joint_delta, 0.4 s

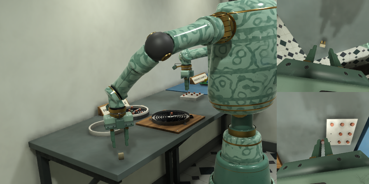R joints 40 58 -51 93 93 -98 50, 432 -390 87, 0 -1 -100, 14 -99 1, 11. L joints 83 76 -118 93 100 -60 -9, 363 490 68, 1 0 -100, -71 -70 -1, 40. Torso joints 409. Base. Camera -312 1421 551, 51 -83 -23, -86 -51 -7

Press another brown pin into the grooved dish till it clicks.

R529421456594499408702489 L501501500501500499500500 B500500500
